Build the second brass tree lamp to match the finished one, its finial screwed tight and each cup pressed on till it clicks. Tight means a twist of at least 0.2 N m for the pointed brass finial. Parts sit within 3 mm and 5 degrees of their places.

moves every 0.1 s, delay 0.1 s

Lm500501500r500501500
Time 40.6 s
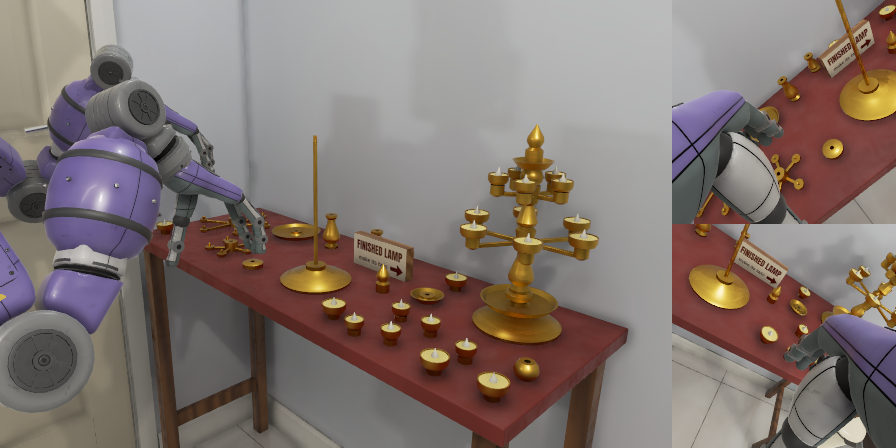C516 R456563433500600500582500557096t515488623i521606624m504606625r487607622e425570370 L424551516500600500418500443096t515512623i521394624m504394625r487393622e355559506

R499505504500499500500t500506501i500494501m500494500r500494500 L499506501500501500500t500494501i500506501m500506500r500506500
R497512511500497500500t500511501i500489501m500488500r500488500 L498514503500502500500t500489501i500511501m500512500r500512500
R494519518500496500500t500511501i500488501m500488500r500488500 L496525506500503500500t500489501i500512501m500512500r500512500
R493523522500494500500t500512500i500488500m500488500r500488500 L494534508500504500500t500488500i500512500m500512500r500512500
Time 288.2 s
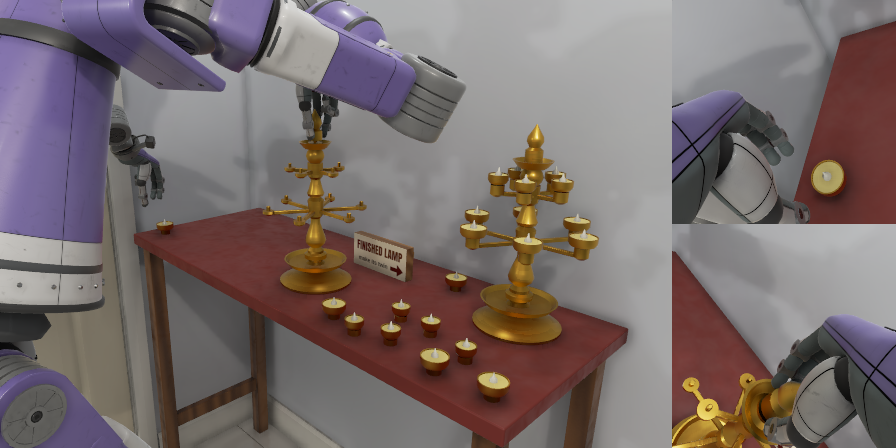C516 R489530509501600499532500595027t514525624i523567625m507567625r490541561e527510435 L385581583501600504487504401046t515484625i524422625m506423625r490460566e327514507

R501499500501447501500r500500504
R500499501501447501500
R501500501501448501500
R501500501500447501500
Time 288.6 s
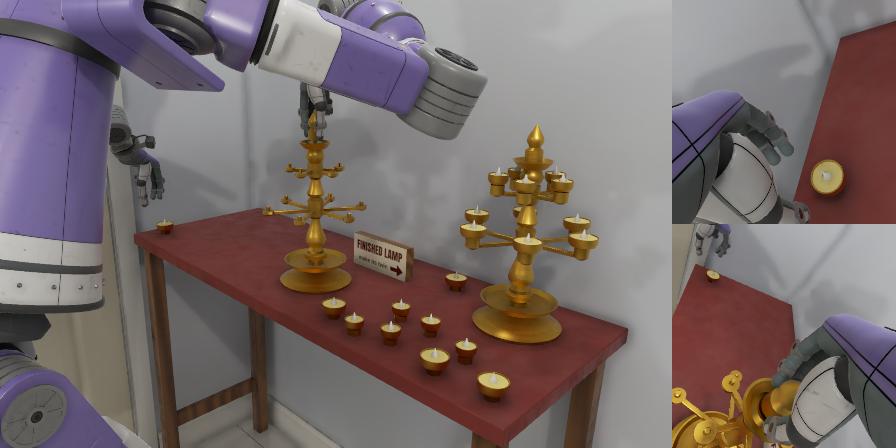C516 R490530509501600499455501589027t515526624i523568625m507567625r490540566e531508426 L385581582501600504487504401046t515484625i524422625m506423625r490460566e327514507

R500499501500448501500
R500499501500448501500
R500500500500449500500
R500500500500448500500
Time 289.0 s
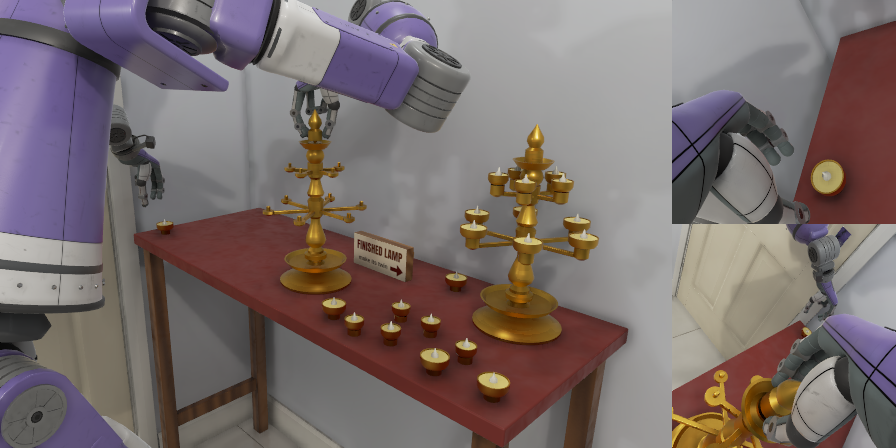C516 R490530509499600500405500532027t515526624i523568625m507567625r490540566e528507436 L385581582501600504487504401046t515484625i524422625m506423625r490460566e327514507

R499500500500448500500e484477540
R499500500500451499500e487466535
R501499500500469499500
hold
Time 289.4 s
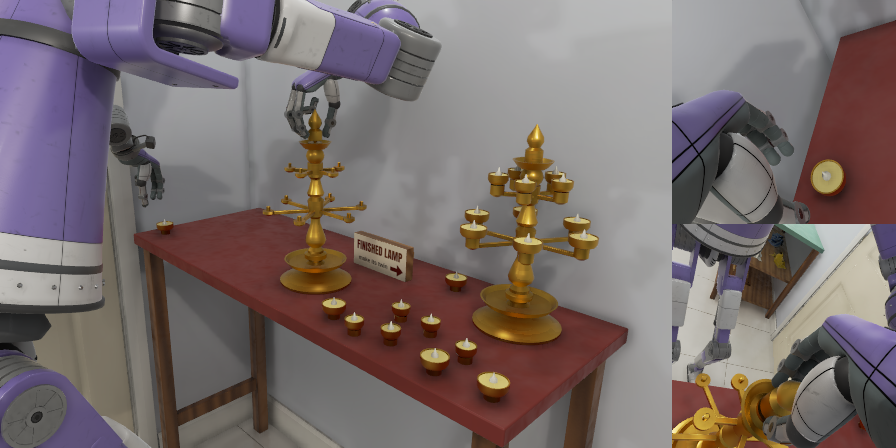C516 R489530509499600500408500461027t515526624i523568625m507567625r490540566e521498451 L385581583501600504487504401046t515484625i524422625m506423625r490460566e327514507

hold
R500500500500500500500
hold
Rt500503500i500499500m500497500e501496500
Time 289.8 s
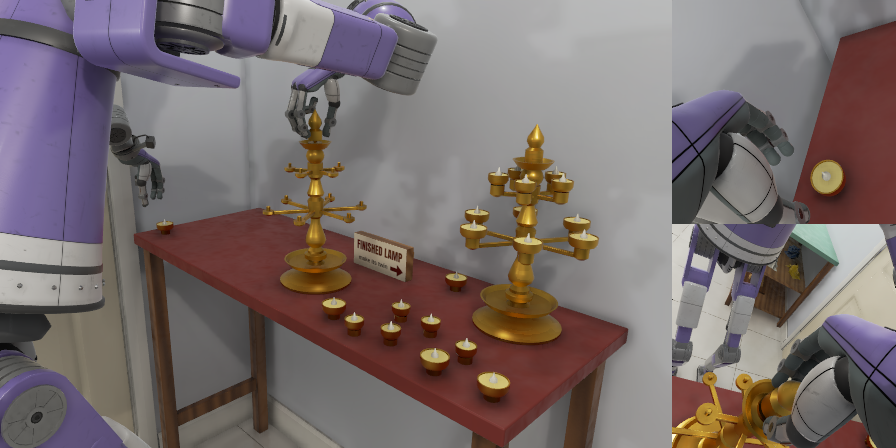C516 R490530509499600500409499458027t515526624i523568625m507567625r490540566e520497453 L385581582501600504487504401046t515484625i524422625m506423625r490460566e327514507

Rt500505500i500493500m500495500
R500501499500500499500i500497500e502495499
R500501499t501500500i500496500m499500500
Rt501504499i500501500m500499499
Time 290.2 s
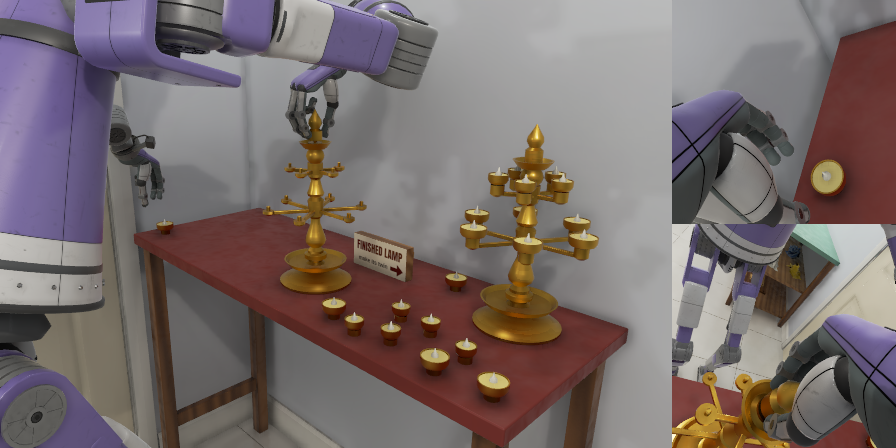C516 R489530509500600500409500458021t514528625i524564625m507564626r490540566e520495453 L385581582501600504487504401046t515484625i524422625m506423625r490460566e327514507

Rt501509497i500498499m500496498r500500498
Rt501512497i499497499m500494498r500500497
R500500500
R500500500500504500500i499496499r500500497
